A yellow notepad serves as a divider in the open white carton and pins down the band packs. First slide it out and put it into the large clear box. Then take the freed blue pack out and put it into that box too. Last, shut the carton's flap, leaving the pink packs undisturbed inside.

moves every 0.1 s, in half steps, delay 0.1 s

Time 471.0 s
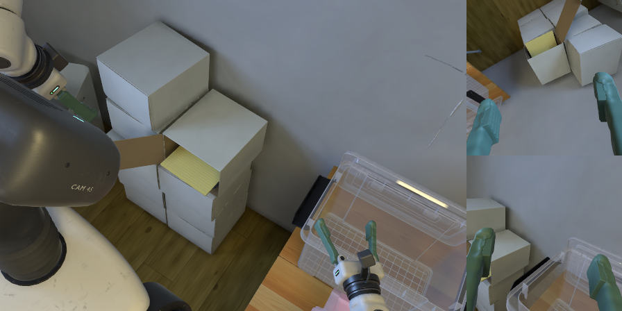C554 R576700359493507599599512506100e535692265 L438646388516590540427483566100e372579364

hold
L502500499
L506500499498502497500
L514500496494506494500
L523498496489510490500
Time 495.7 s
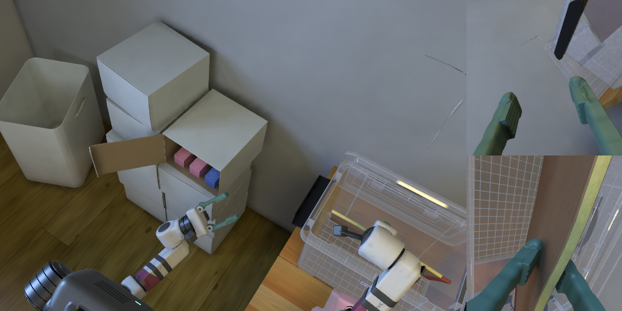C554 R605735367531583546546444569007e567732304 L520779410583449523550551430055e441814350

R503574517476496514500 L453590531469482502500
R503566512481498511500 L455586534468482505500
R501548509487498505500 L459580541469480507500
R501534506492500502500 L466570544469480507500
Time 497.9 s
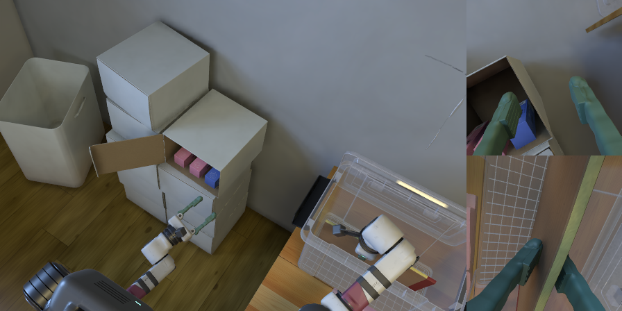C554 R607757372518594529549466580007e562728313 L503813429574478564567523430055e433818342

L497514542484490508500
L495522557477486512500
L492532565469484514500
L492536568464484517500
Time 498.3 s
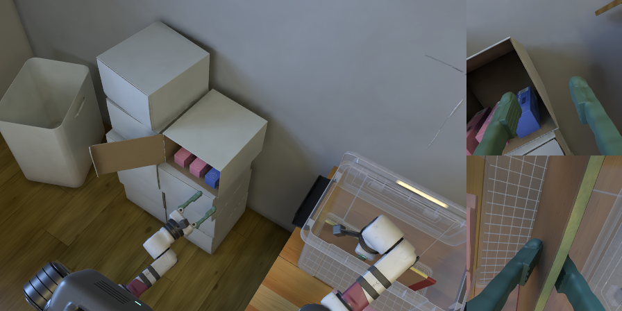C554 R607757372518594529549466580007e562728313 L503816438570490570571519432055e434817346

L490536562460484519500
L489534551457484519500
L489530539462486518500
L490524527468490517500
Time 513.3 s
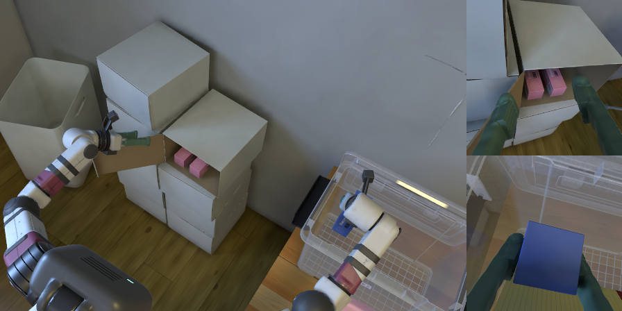C554 R603749397529580552585503448044e560723318 L446780472572549549569459440060e383758387

R504568511 L442522544484472519500
R502546508499502498500 L442522539483472517500
R501532506 L443524537483472518500
R502526503 L443524534484472519500
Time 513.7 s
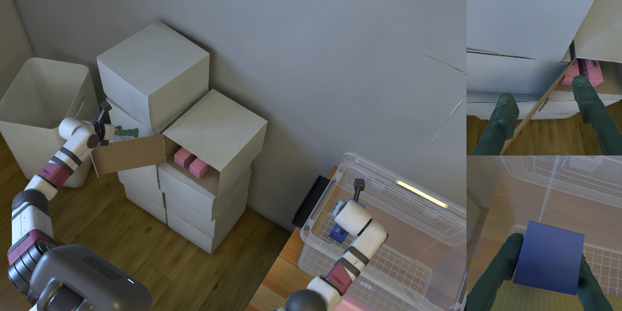C554 R604763399531581550585500447044e557728320 L432785482553565554585463462060e387756391

R503514501 L443524530484472519500
L445526526484472519500
L449528519484472519500
L452530513484472519500
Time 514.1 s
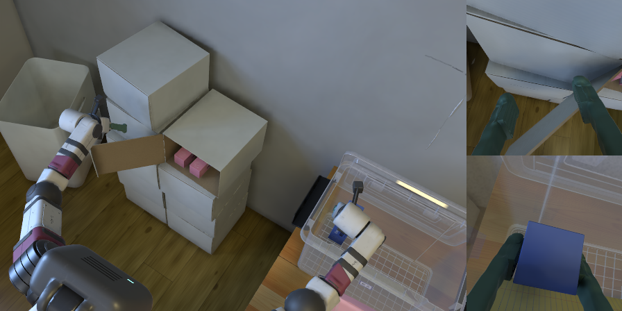C554 R605766400531581550585500447044e557728321 L420791489531578554595472486060e396754396

L456532508484474519500
L464532503485476518500
L476526498489480513500
L485518498493486509500
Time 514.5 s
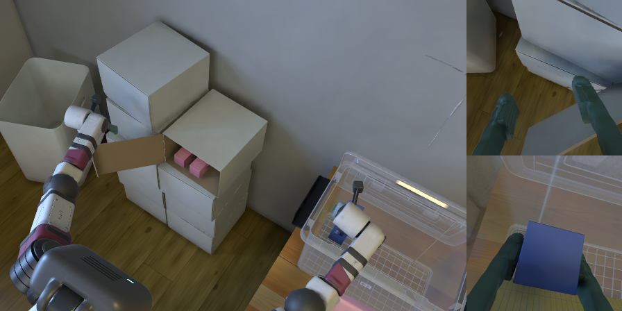C554 R605766400531581550585500447044e557728321 L410798490510587548598484508060e406750401

L495510499496494505500
hold
L500500500501500502500
hold
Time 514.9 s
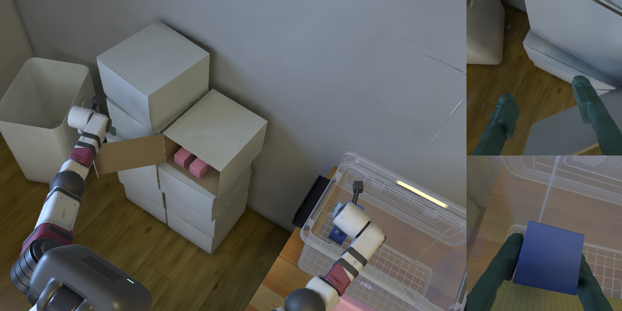C554 R605766400531581550585500447044e557728321 L409800490506588546598487512060e411749402

hold
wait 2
R500500500500500500521 L500498500500500500479
hold
hold
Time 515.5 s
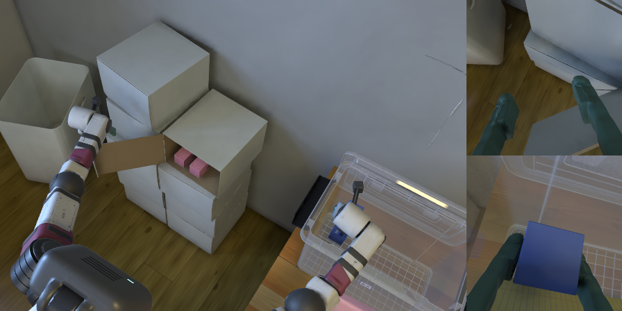C554 R605766400531581550585500447044e557728321 L409800490505588547598488512060e410749402

hold
hold
hold
hold
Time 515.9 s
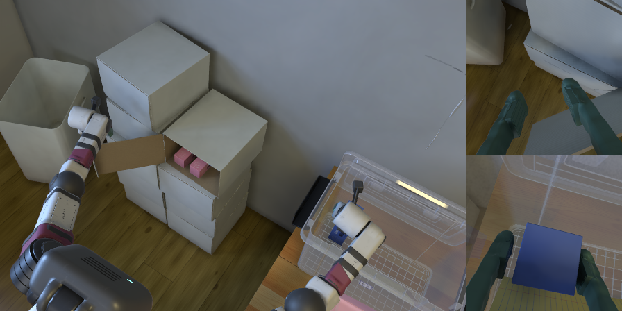C554 R605766400531581550585500447065e557728321 L409800490505588547598488512039e410749402

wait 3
R495480491502500499500 L506514483500504500468
R490460483503500498500 L511528463502510499500
R486446476505500497500 L514528445503520498500
R482440474505500497500 L516520434503530498500
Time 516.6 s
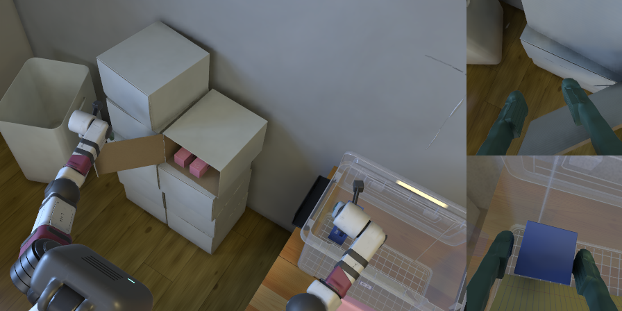C554 R604762398532580551585500447065e558732318 L410803486507588547599488509039e405755398

R480436470507500496500 L522512431503536498500
R481434469507500496500 L528506434503538498500
R481434469507500496500 L536504432502538496500
R481434469507498496500 L544504429502536496500
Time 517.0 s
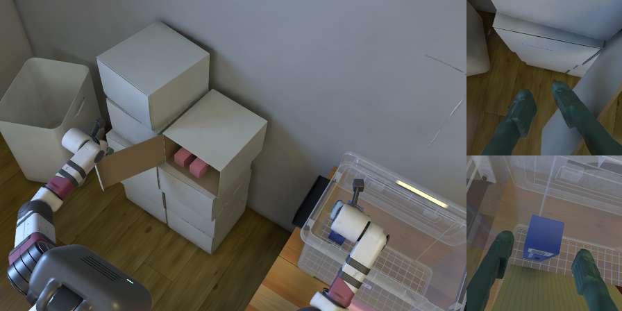C554 R600747392535576555584500446065e561735313 L415805472519586547598487484015e388764386

R485446474507500496500 L553504429502536496500
R490462483506500499500 L563502430502536496500
R496482493 L571504436504532495500
R499494498 L577506442504530495500
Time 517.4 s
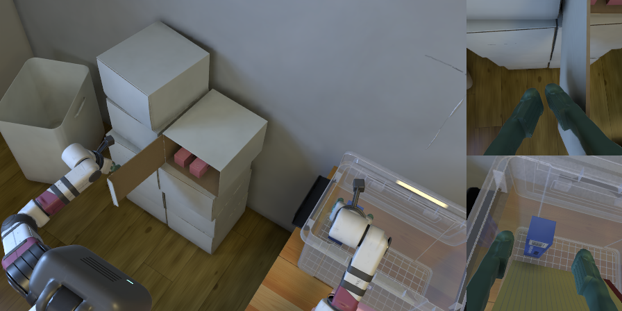C554 R596736386537572559585500447065e564734309 L425806458531585543591486461005e381767378

L582506451502530496500
L585506456501530495500
L589504465503528493500
L591504476504526495500
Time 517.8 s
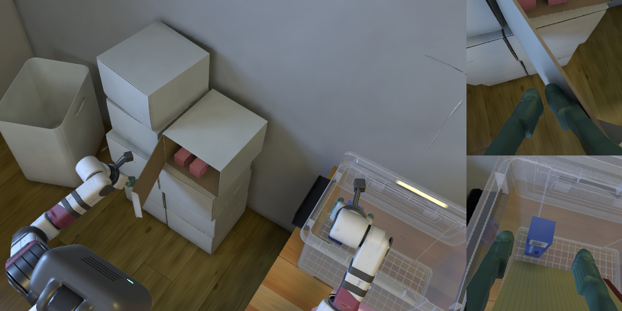C554 R596735386537572559585500447065e564734309 L445808445544582536577485438005e388775373

L594506486504522495500
L595506494503518493500
L592506505501514495500
L591506515501512495500
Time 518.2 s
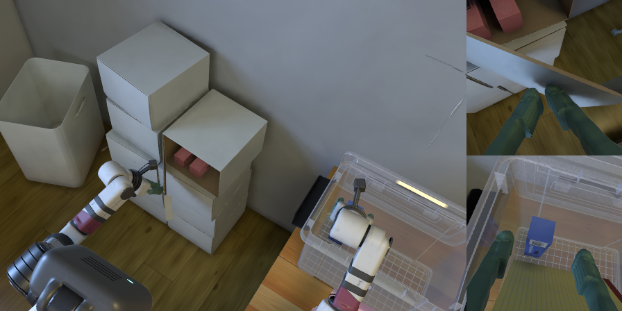C554 R596735386537572559585500447065e564734309 L465809441554579530565484426005e405782373

L589506524503510493500
L584506531504508495500
L575506536504506495500
L564504536501504495500
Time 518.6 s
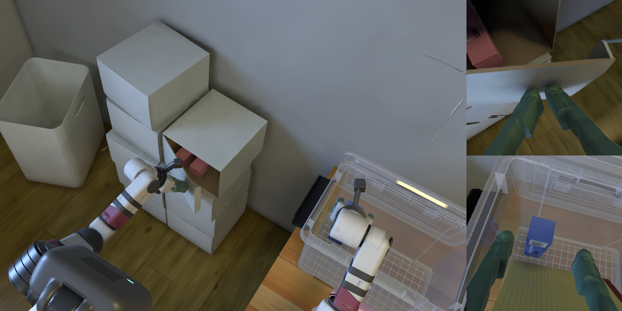C554 R596735386537572559585500447065e564734309 L483810445559577526558483421005e424780378

L548504534502502496500
L536504529502500496500
L527502526
L518500522
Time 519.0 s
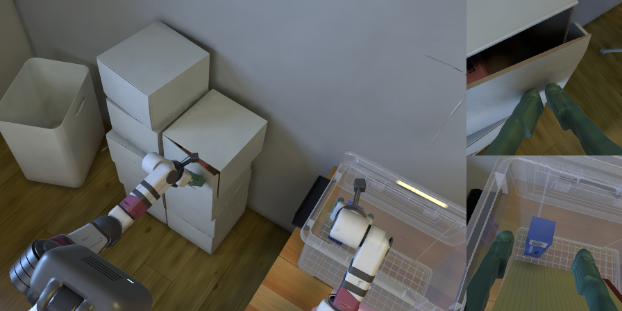C554 R596735386537572559585500447065e564734309 L497812453562574525555482418005e435772384

L509500511502500499500
L502500503
hold
hold
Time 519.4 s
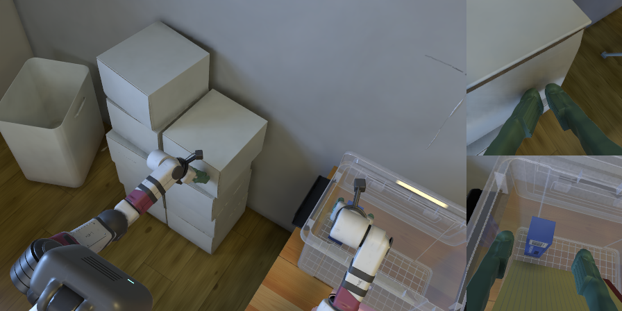C554 R596735386537572559585500447065e564734309 L500812456563573526555482418005e439769386

L486494492500498500540
L471486483500498500540
L460478475500500500540
L453474472500500500540
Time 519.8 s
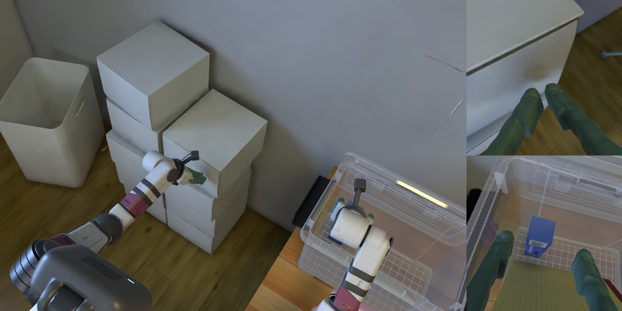C554 R596735386537572559585501447065e564734309 L497810454562573526555482419005e435772384

L452474471498500501540
L455474471498500501535
L465480477
L475486485498502501500
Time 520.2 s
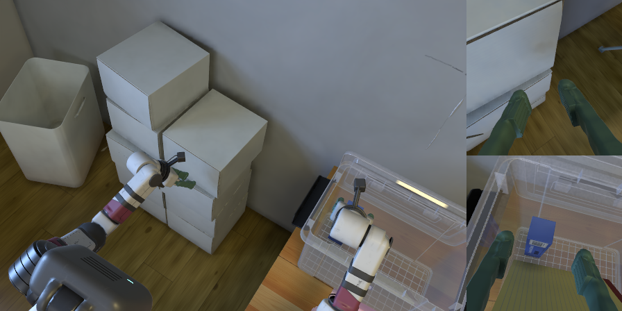C554 R596735386537572559585500447065e564734309 L486804447562574527556483419036e424778380

L486494492
hold
hold
hold
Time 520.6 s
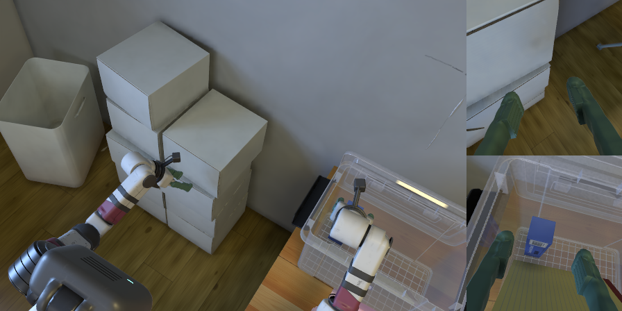C554 R596735386537572559585500447065e564734309 L483803446562574526555482419049e420779380

hold
hold
hold
hold
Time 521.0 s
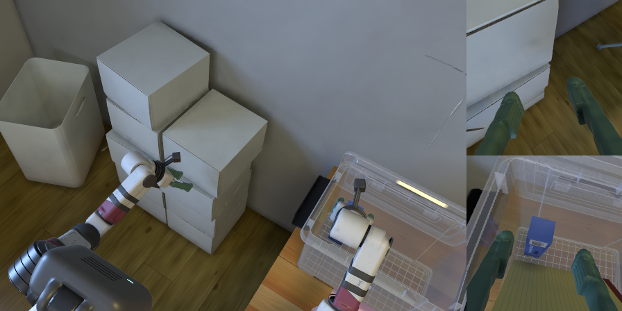C554 R596735386537572559585500447065e564734309 L483803446562574526555482419049e420778380

hold
hold
hold
hold
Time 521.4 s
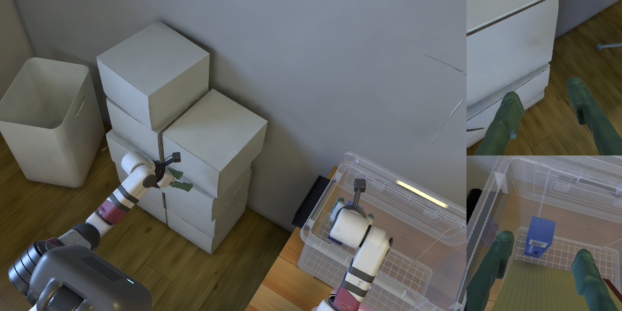C554 R596735386537572559585500447065e564734309 L483803446562574526555482419049e420778380

done
